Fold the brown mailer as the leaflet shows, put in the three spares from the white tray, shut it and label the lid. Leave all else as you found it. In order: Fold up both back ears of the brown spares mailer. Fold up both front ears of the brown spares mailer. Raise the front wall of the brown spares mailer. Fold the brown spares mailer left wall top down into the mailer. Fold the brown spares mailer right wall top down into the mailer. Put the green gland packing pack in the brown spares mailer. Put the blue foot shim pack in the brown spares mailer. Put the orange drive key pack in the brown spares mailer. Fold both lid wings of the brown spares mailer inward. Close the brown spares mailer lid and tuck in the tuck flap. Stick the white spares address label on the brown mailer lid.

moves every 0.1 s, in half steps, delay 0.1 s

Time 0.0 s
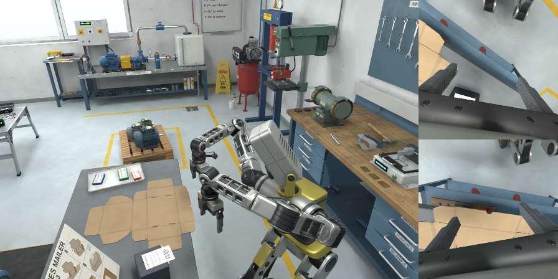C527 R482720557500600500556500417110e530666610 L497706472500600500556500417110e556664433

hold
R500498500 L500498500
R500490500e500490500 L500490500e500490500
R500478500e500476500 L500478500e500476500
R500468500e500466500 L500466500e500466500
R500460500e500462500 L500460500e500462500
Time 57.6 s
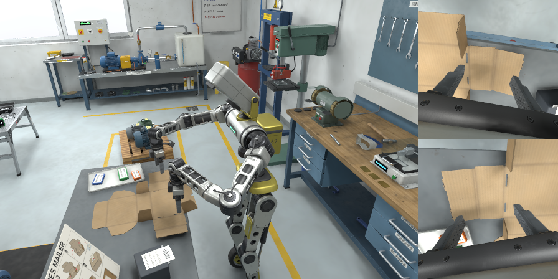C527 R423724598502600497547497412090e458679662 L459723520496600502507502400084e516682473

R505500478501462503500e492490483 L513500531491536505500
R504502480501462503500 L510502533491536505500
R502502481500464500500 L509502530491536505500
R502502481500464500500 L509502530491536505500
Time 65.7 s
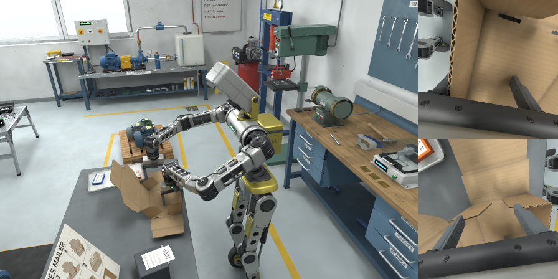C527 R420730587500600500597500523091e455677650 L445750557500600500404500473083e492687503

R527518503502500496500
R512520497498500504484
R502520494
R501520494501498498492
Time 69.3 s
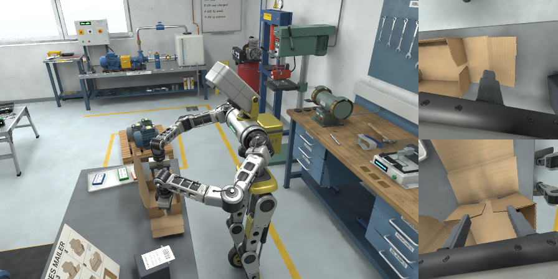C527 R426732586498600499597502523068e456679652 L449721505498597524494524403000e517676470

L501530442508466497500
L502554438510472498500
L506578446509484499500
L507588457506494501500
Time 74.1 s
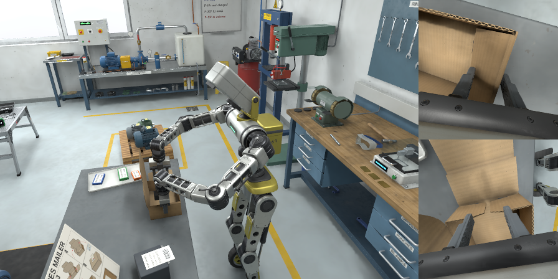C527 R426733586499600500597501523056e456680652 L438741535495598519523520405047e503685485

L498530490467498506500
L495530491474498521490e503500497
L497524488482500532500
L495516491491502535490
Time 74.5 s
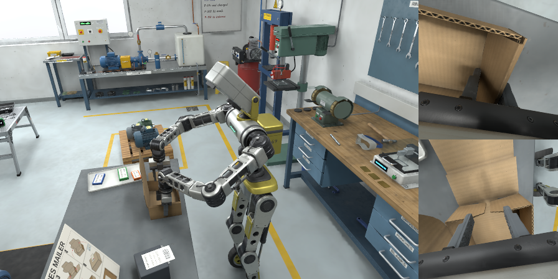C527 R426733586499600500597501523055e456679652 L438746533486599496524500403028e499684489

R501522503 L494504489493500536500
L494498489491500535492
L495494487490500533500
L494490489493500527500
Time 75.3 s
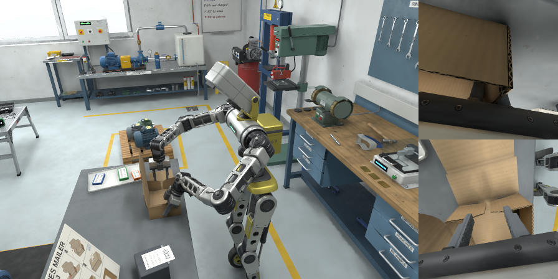C527 R426733586499600499597501523056e456679652 L437746531452587489523500403013e509687481

L497500492499500502493
L496500494500500500495
L496498494500498500495
hold
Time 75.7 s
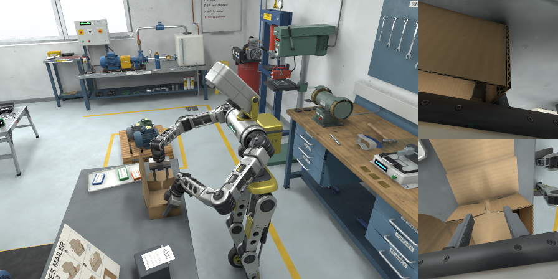C527 R426733586499600499597501523056e456679652 L437746530451587489523500403009e509687481

hold
L497498497500500500500
hold
hold
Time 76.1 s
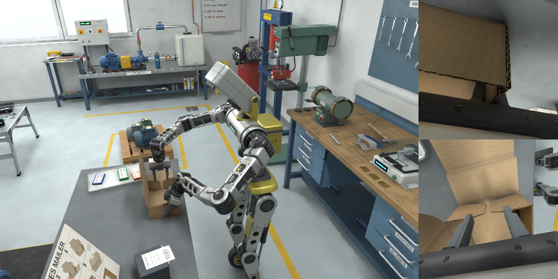C527 R426733586499600499597501523055e456679652 L437746530452587488523500403008e509687481

hold
L493510495502500501506
L491522496
L493530497500500500500
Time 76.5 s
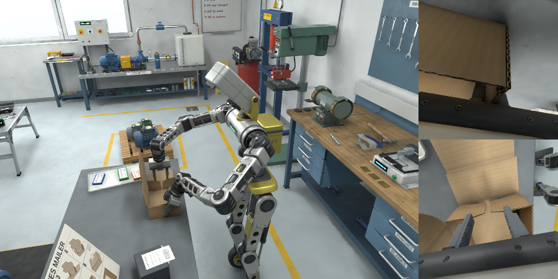C527 R426733586499600499597501523056e456679652 L437746530451587489522500403009e509687481

R501522503502498496500 L493538495500500500506
L495538496501500498500
L495534496
L495518496
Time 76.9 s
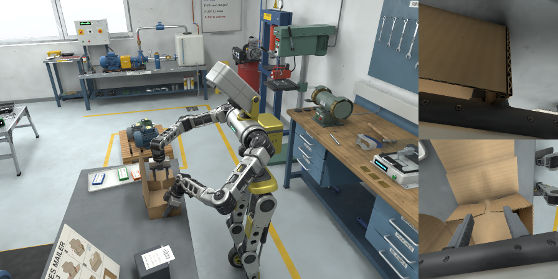C527 R426733586499600499597501523056e456679652 L437747530451587489522500403010e509688482

L494504498e496494498
L494500498
hold
hold
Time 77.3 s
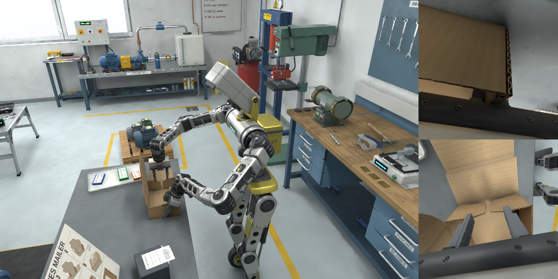C527 R426733586499600499597501523055e456680652 L437747530452587489522500402009e509687481

R495478517501502498485e496480514
R490442533501506498460
R488436538499516497460
R492460538496530494482
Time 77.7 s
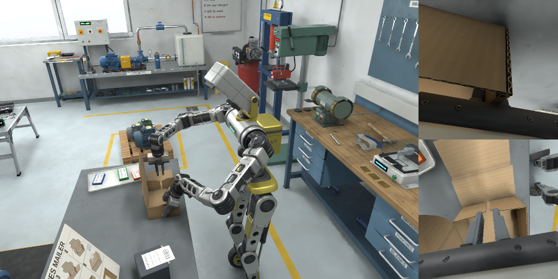C527 R425725590500600499598500519008e455676655 L436747530452587489522500402009e508687481

R491480535496536494500
R491492531497538492500
R493498527497538492500
R495500526496538494500
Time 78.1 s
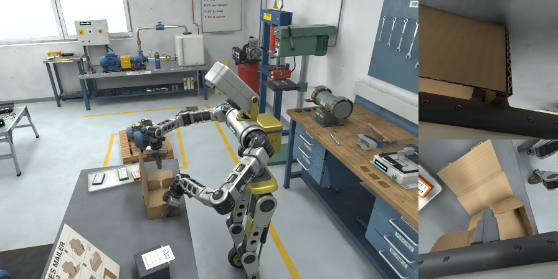C527 R423721598505600496600495493000e456674661 L436747530452587489522500403009e509687481

R495500526496536494500
R493500525496536494500
R493500525496538494500
R495502526497538492500
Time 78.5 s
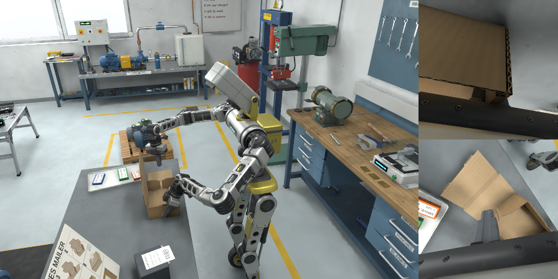C527 R422721603507599491593490465000e458675666 L436747530452587489522500403009e509687481

R493500525497538492500
R493500525496536494500
R493500527496536494500
R493500525496538494500
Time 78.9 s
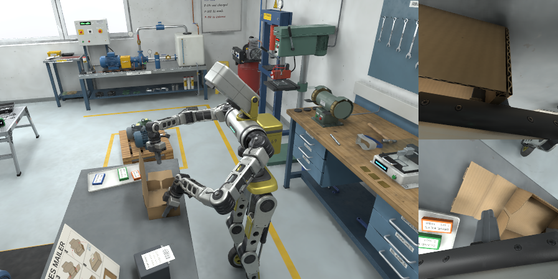C527 R421721609509599486579484441000e461676671 L436747530452587489522500403009e508687481

R493500525496538494500e512494527
R495502526496536494500
R492502529496536494500
R492504529496538494500
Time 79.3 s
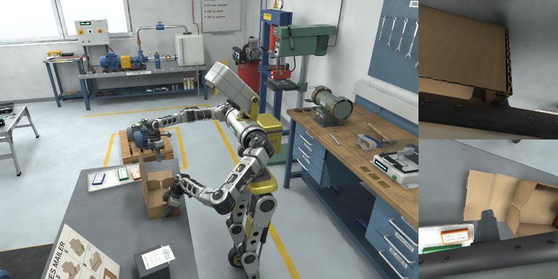C527 R419721615509598480559479422000e463675677 L436747530452587489522500403009e508687481

R492510529494538493500
R491516531494536493500
R489532537494536493500
R489550541494532493500
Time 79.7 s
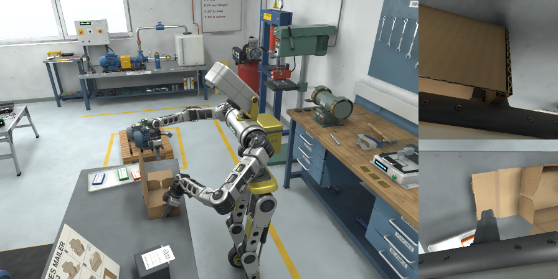C527 R417723622507596474534473410000e467676682 L436747530452587489522500403009e508687481

R490574544493520495500
R490584539493508497500
R494558524
hold
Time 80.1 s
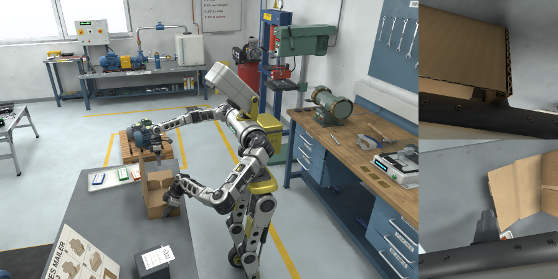C527 R415739630507595468520468408000e472681686 L436747530452587489522500403009e508687481

hold
R500500500
R500506500 L498502499499500502490
R498538490498500499500
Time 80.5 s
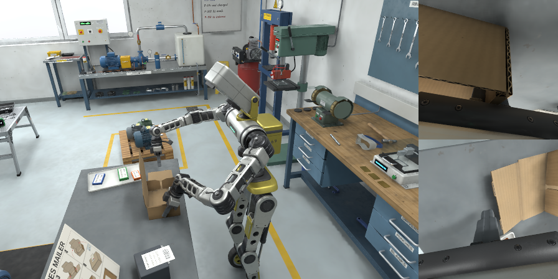C527 R415740631507595468521468408000e472682686 L436747530452587489522500403009e508687481

R498566480496498498500
R503552473
R505516472
R506488476497500501500 L498500499499500502500
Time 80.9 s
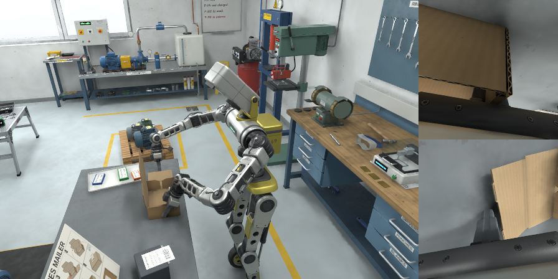C527 R416749626508594467521466408000e472686682 L436747530452587489522500402009e508687481

R503474484496502500500
R502464486492502499500
R504460484488500497525e499486508
R504454486486498496500
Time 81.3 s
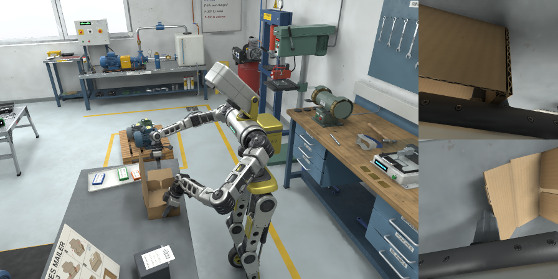C527 R416743622508592463520462410002e471685683 L436747530452587489522500403009e508687481

R504450486484498496537
R503452482484500496500
R506460476483500495532
R507472468482500497500
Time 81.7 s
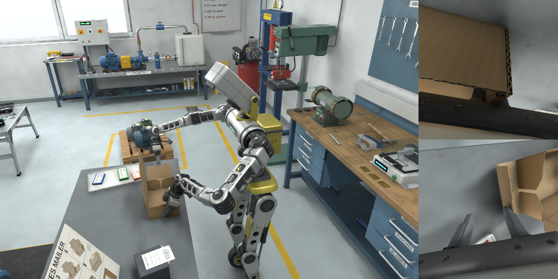C527 R417733619511587452520451415068e471683684 L436747530452587489522501403009e508687481

R510482461482500497512
R513488449484500496500
R513490438486500496500
R516494431
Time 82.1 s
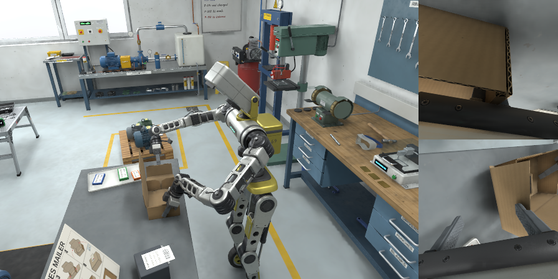C527 R419729609513580442518440422096e471684683 L436747530452587489522500403009e508687481

R517500429498500499491
R517504429
R516510433500500500480e485508470
R515514439
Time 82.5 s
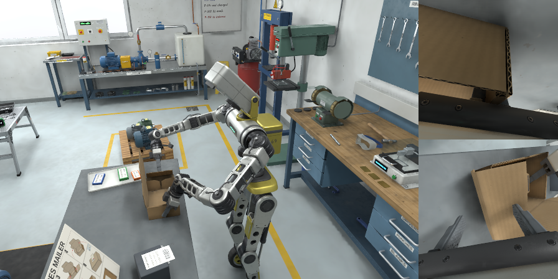C527 R423729594514579440518438423073e469687677 L436747530452587489522500403009e508687481

R515514445500500500491
R512514457502500501500
R508516471506500501500
R505520483518500503500
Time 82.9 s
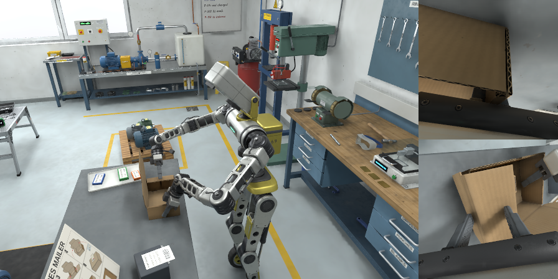C527 R425731583513579440518439423057e466689671 L436747530452587489522500403009e508687481

R502526490532500507500
R501528494537500509503
R499530497539500510500
R500530500539500510496
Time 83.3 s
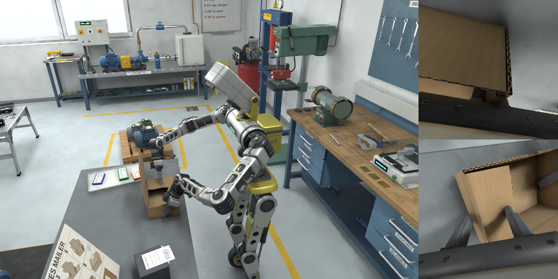C527 R426737581509591459520458411061e462688664 L436747530452587489522500403009e508687481

R499528502538500508487 L500500500
R498528506538500508500
R499528506537500511490
R496528509526500522489
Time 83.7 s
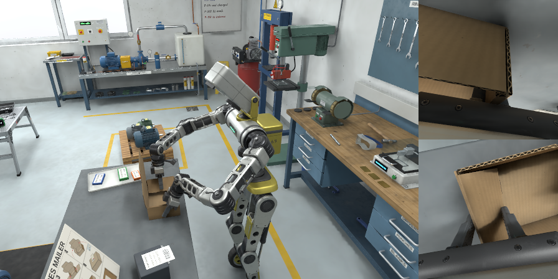C527 R425743582503599487522487403039e458685654 L436747529452587489523500403009e508687481

R495526507513500531490e500498504
R492520509502502536500
R492512508493500536490
R492506509489500537500
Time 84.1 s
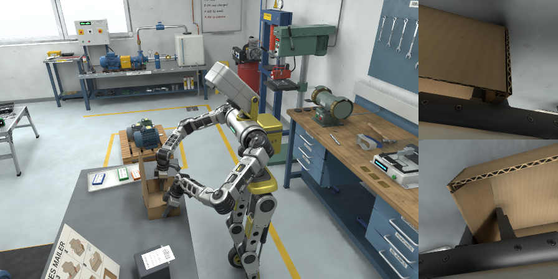C527 R424746584480598496522501403024e458685653 L436747529452587489523500403009e508687481

R492500508491500537490
R490496509492500534500
R491492507493500527500
R493494506496502516500
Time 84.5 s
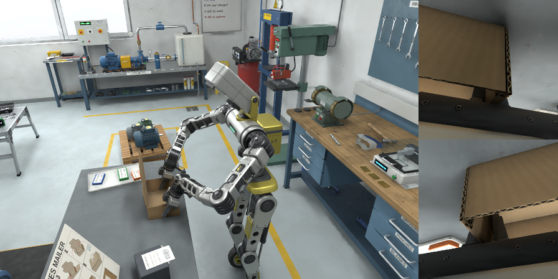C527 R423746585456589489523500403015e461687661 L436747530451587489523500403009e508687481

hold
hold
R497498503501500503493
R497498503501500503493
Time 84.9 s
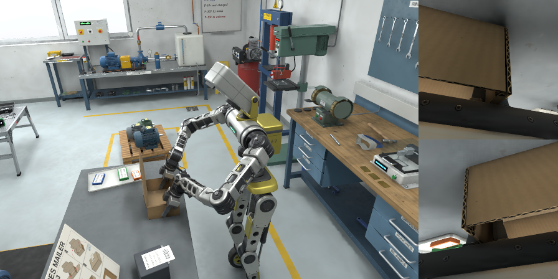C527 R423746585452587489522499403014e461688662 L436747530451586489523500403009e508687482

R497498501499500502493
R496498500499500502495
R497498501499500502495
R498498499499502502495
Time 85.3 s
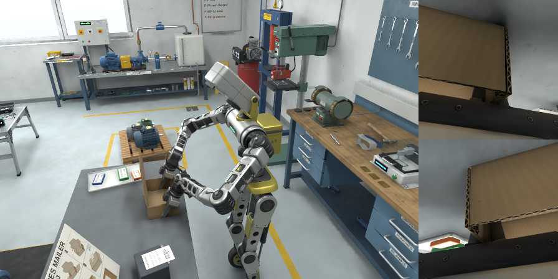C527 R422746586452587489523500403009e462688662 L436747530451586489523500403009e508687481

hold
hold
hold
hold
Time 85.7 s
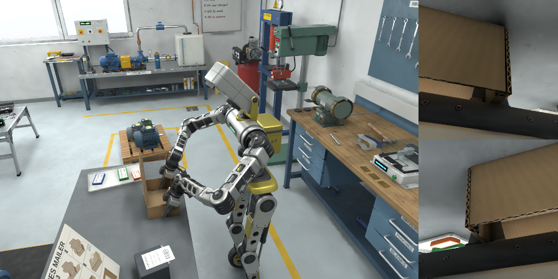C527 R423746586452587489523500403009e461688662 L436747530451586489523500403009e508687481

hold
hold
R498510499499500502506 L501504498498502499506
R498522499
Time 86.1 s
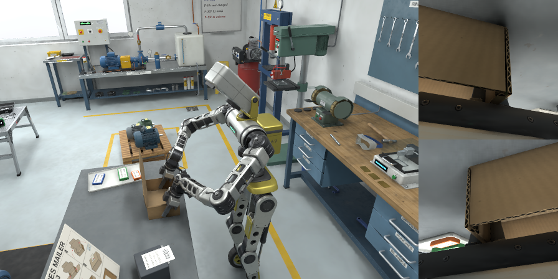C527 R422746586452587489523500403009e461688662 L436747530451586489523500403009e508687481

R499528502499502502500
R501536503499502502506 L499502502
R500536504
R500532504
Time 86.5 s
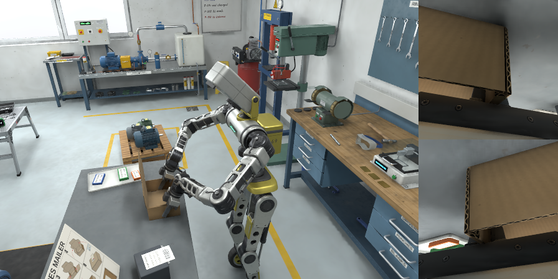C527 R422747585451587488523499403010e462688662 L436747529453587488524499403009e508687482

R502520505502502501506
R502506505
R501504503
hold
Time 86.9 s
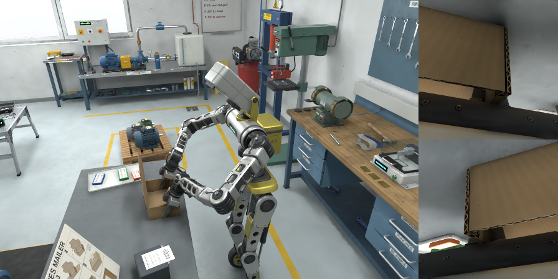C527 R422747585452587488523500403009e462689662 L436747530452587488523500403009e508687482

R499504502 L497500501501502503500
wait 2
R496510500500498500508
R492518499
R492528499500498500500e500504496
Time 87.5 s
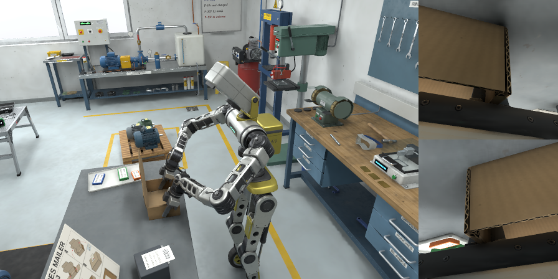C527 R422747585452587488523500403009e462689662 L436747530452587488523500403009e508687482

R496538500e502508494
R495538502
hold
hold
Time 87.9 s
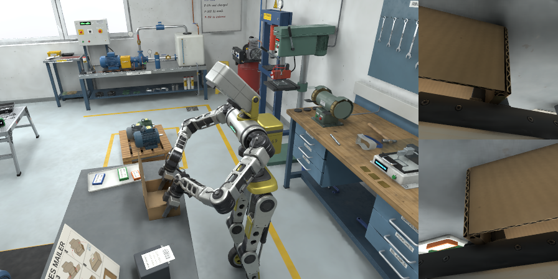C527 R422747585452587488524499403010e461688661 L436747529453587488524500403009e508687482

hold
hold
R494514499501498503500
R492496499
R492492499498498504500
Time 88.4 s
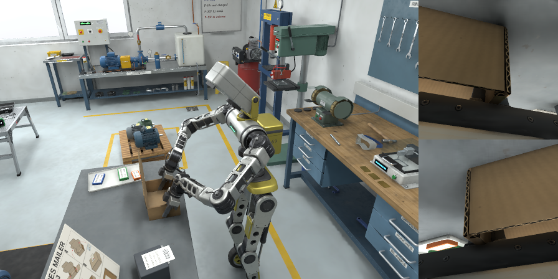C527 R422747585453587488525500403010e461688661 L436747529453587488524500403009e508687482

R494494498 L499502502501504503506
hold
L502502501500504500500
hold
hold
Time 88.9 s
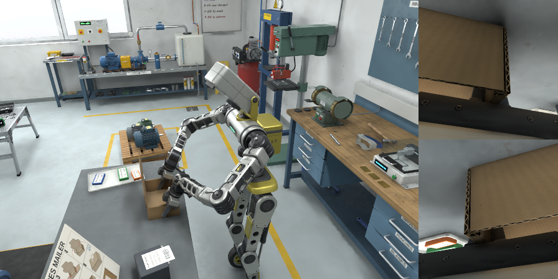C527 R421746585452587487526500403010e461687662 L436747529452587488524500403010e508687482

R492490525500498500500 L493490525500498500500
R484484552 L488482549500494500500
R483496566498498499500 L486492564499494502500
R489514563500498500500 L491512561500496500500
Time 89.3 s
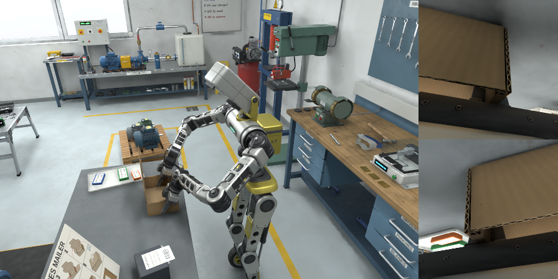C527 R418744592452587486527500404010e462686667 L434744537452587487526500404009e505688485

R494518539 L495518537500498500500
R497512512e503498508 L498512510
R500508500e498496499 L501508498
hold
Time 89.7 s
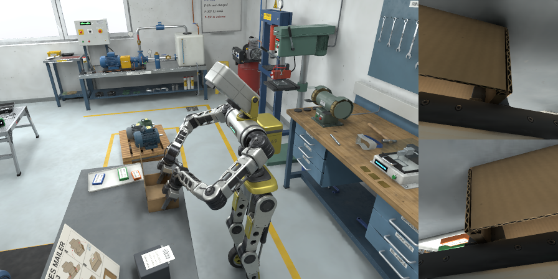C527 R417747599452587486528500404010e465684674 L433747543452587486528500404009e501691492

hold
hold
R500506500499500502514 L501506498499500502515
hold
hold
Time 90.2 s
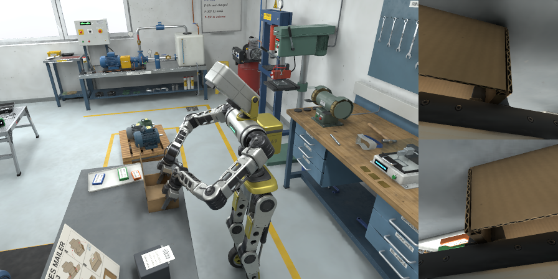C527 R417747599453587486528500404011e465684674 L433747543453587487528500404011e501691492

hold
L503486499501500494500
L504448500504500480500
R504486502503500493500 L504412500508500471506e475448493
